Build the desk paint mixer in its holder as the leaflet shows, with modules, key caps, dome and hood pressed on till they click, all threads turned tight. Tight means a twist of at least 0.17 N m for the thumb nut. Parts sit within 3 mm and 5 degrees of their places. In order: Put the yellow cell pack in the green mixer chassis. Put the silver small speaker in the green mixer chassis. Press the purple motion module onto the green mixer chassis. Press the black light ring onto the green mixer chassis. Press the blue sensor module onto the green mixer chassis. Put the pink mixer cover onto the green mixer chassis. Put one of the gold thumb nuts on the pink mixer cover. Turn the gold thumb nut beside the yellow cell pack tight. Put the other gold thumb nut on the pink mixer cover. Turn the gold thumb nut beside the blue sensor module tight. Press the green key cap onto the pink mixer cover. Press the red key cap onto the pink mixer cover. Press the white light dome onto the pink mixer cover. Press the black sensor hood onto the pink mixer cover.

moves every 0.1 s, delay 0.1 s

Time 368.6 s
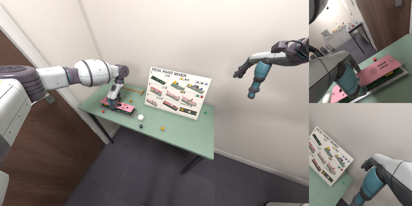C548 R599568342500600500517500599119t521486652i530630654m506630655e664562238 L429646382499600499537501593033t522478653i522406654m509444578e380556324 E509548

L500505500
L500505500
L500504500
L500500500
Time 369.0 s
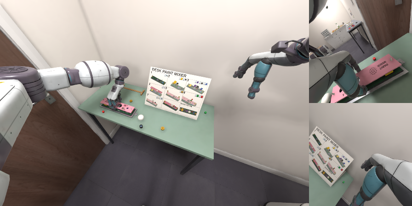C548 R599568342500600500517500599119t521486652i530630654m506630655e664562238 L429648382500600499537501593033t522478653i522406654m509444578e380557325 E509548

hold
hold
hold
hold
